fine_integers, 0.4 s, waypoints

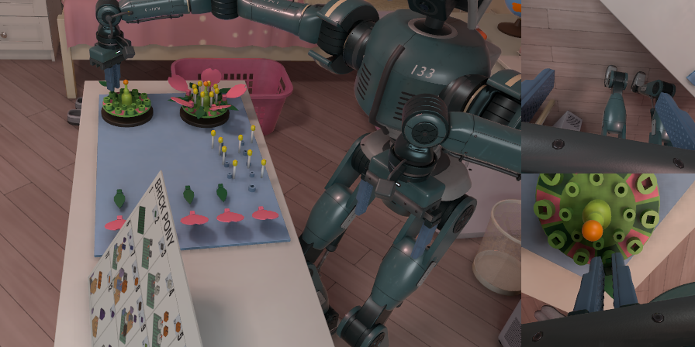R 431 -663 81, 0 -1 -100, 95 31 0, 10. L 409 252 257, 0 0 -100, 0 -100 0, 110. Base. Camera 1037 584 858, -55 -57 -61, -77 63 10
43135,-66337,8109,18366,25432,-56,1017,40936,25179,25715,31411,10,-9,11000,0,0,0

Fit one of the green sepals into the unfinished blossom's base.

43168,-66294,7055,18364,25432,-43,6,40931,25181,25718,31411,11,-8,11000,7,-1,4
